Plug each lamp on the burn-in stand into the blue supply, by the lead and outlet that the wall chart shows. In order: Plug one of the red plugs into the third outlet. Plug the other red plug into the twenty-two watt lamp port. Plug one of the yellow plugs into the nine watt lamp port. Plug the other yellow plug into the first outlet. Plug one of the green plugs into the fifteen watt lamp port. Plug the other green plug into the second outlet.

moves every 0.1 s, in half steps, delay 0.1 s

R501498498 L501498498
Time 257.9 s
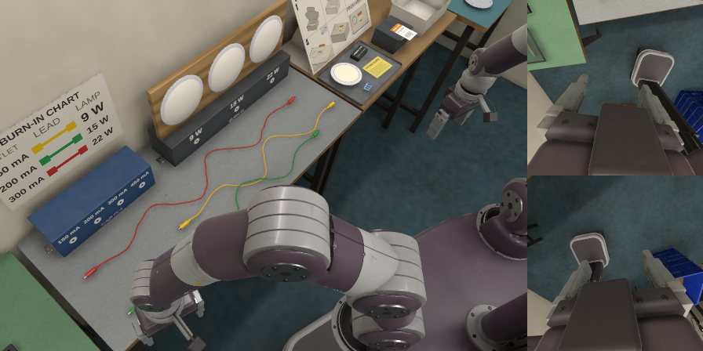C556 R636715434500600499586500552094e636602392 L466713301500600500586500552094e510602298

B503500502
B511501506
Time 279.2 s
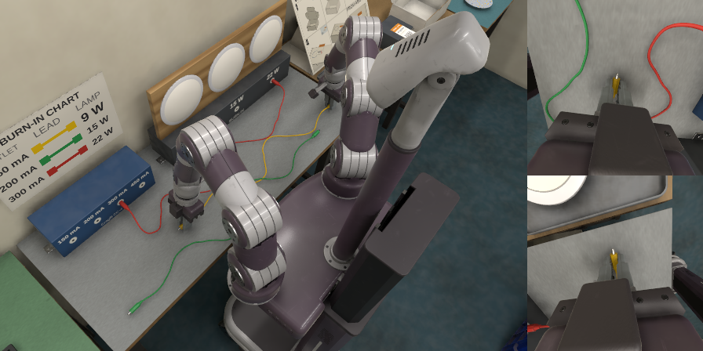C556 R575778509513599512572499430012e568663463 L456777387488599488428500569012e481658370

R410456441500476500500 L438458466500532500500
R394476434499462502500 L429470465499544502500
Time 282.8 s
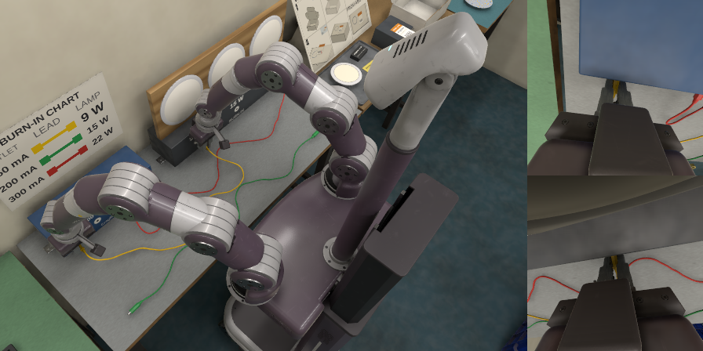C556 R467770452488599511565499576012e517660427 L390769363487598511565501576012e448664347

R494498508 L494498508
R494498508 L494498508
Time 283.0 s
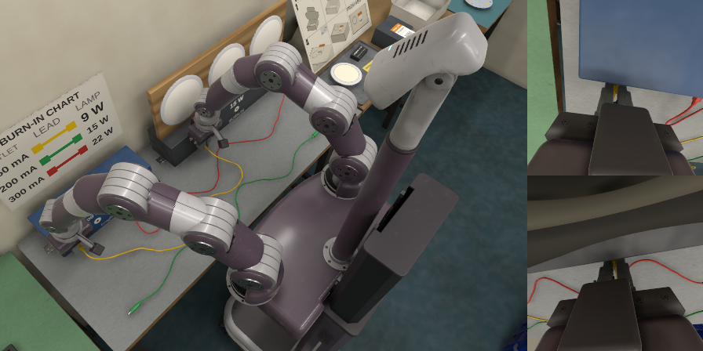C556 R466770453488599511565500576012e516661428 L389769364487599511565501576012e448665347

R492498511 L491496508
R490498513 L490496510
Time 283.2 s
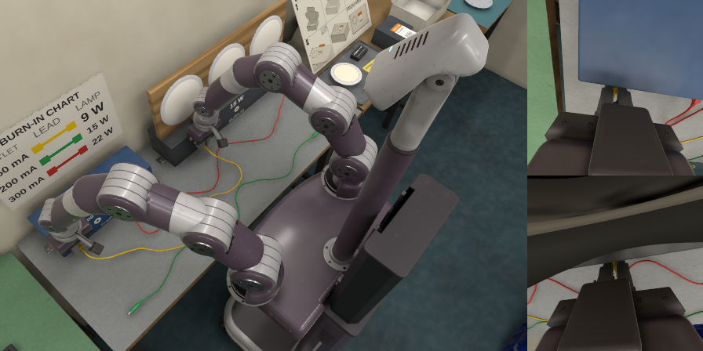C556 R466770453488599511565500576012e516661428 L389769365487599511565500576012e447665347

R488498513 L486496512
R487498515 L485496514
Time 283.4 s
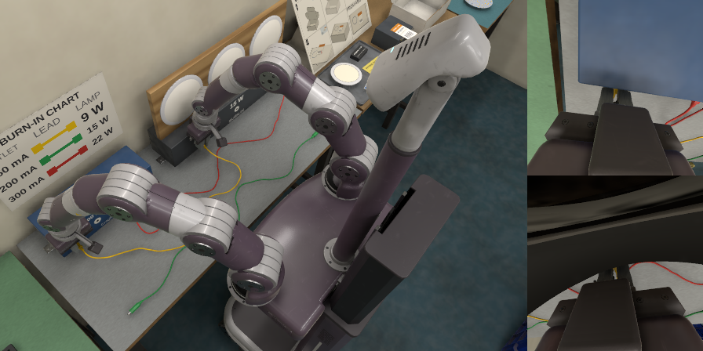C556 R465770453489599510565500576012e516662429 L389769365488599510565500576012e447666348

R484498518 L483496517
R480498520 L480496517
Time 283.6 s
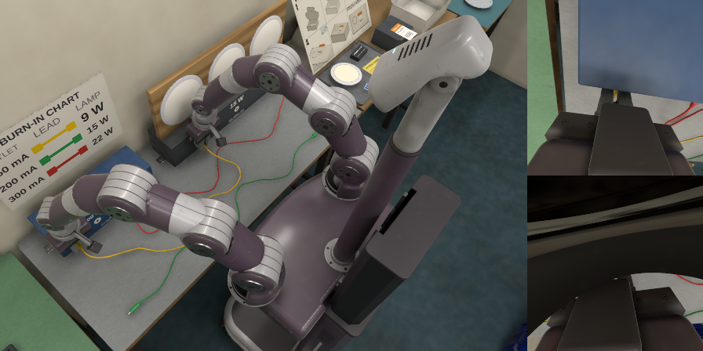C556 R465770454489599510565500576012e515663429 L388769365488599510565500576012e446667348

L485496514
hold
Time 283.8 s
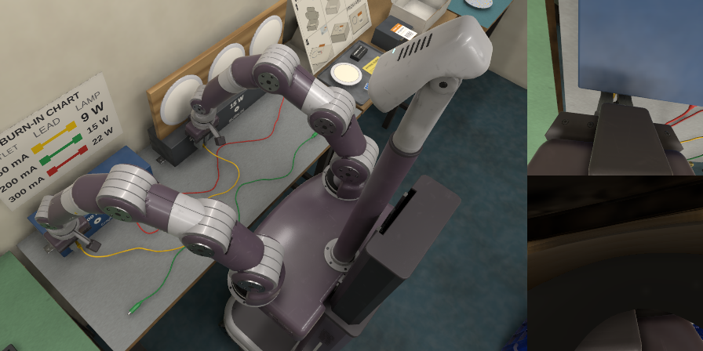C556 R464770454489599510565500576012e515663429 L388769366488599510565500576012e446667349

hold
R494500508 L494496505
R502500501 L503498500
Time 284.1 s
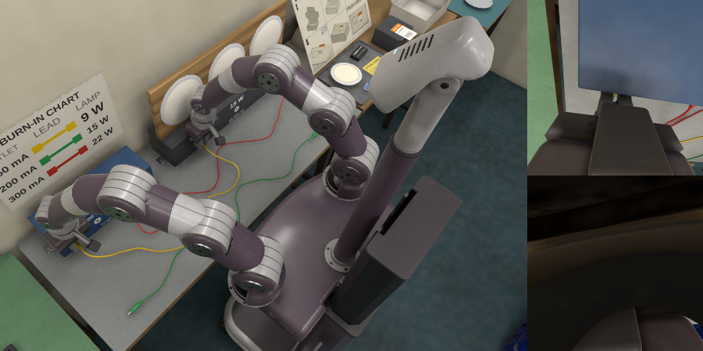C556 R464770454489599510565500576012e515663429 L388769366488599510565500576012e445667349

R504500498 L507498498
R508500496 L508498496
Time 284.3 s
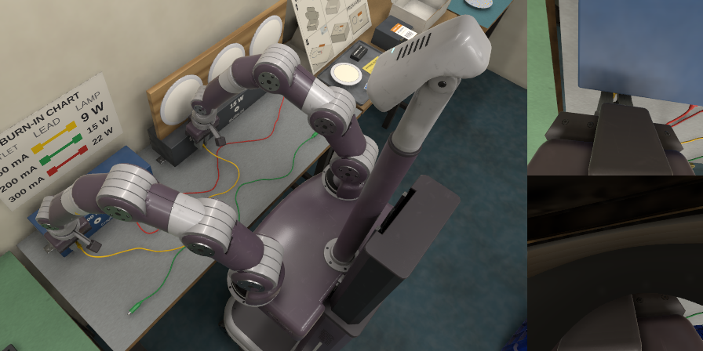C556 R464770454488599511565500576012e515662429 L388769366487599511565501576012e446666348

hold
hold
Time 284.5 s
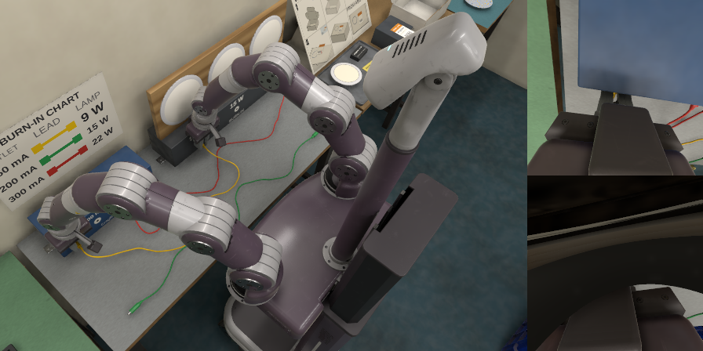C556 R464770454487599511565500576012e516662429 L388769366486598511565501576012e447666348

R506500499500500500518 L506498499501500498518
R503500502 L503498502
